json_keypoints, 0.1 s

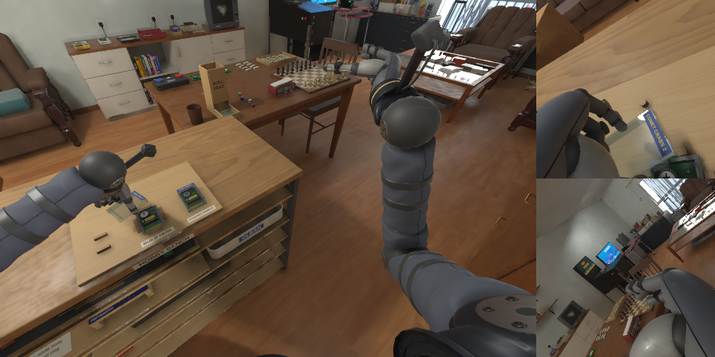R 553 -337 389, 95 32 -1, 32 -94 10, 96, tips 15 -12 123, 21 106 124, 4 106 125, -13 107 122, -28 104 102. L 608 230 57, 1 -1 -100, -78 -63 0, 33, tips 15 -15 124, 15 -83 125, 6 -45 63, -10 -42 56, -22 -42 51. Base. Camera 128 -25 530, 68 -22 -70, -30 -95 0
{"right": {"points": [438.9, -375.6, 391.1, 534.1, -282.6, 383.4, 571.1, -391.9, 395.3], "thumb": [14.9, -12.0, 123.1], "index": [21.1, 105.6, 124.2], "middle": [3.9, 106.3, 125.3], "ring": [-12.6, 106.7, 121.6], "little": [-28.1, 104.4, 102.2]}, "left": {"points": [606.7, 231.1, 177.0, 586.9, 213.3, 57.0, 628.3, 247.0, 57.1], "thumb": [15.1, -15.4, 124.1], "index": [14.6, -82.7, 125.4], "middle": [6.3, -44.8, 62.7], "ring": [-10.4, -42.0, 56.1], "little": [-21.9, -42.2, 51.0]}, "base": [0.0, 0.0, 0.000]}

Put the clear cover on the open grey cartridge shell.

{"right": {"points": [439.0, -375.8, 391.0, 534.1, -282.8, 383.3, 571.2, -392.1, 395.2]}, "left": {"points": [597.6, 216.2, 176.8, 588.4, 199.2, 56.9, 607.3, 232.3, 56.8], "thumb": [15.5, -33.0, 121.4], "index": [16.1, -64.9, 123.5], "ring": [-10.1, -41.9, 56.2], "little": [-21.3, -41.4, 51.6]}}
